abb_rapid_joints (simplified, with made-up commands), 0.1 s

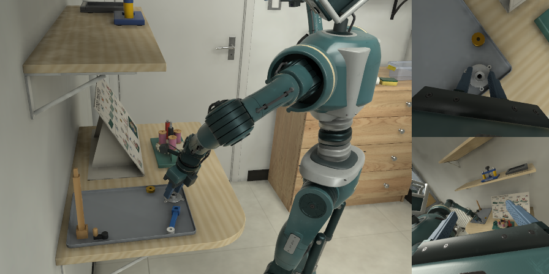R joints 47 48 20 110 -55 88 -7, 355 -270 572, 27 96 -7, 95 -28 -12, 110. L joints 42 86 -85 121 -144 39 58, 353 379 29, 42 -2 -91, -6 -100 0, 36. Torso joints 498. Base. Camera -305 1224 729, 49 -76 -43, -83 -56 4
T_ROB_R: MoveAbsJ [46.9,48.5,20.4,109.9,-54.6,87.8,-6.6], v10, fine, tool0;
T_ROB_R: g_MoveTo 110.0;
T_ROB_L: MoveAbsJ [42.0,86.4,-85.5,121.0,-144.0,39.2,57.8], v10, fine, tool0;
T_ROB_L: g_MoveTo 35.6;
Set_torso [498.1];
Set_base [0.0,0.0,0.0];

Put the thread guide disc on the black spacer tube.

T_ROB_L: MoveAbsJ [41.6,86.0,-85.6,120.6,-144.9,39.0,58.5], v50, fine, tool0;
Set_base [-0.3,0.0,0.0];
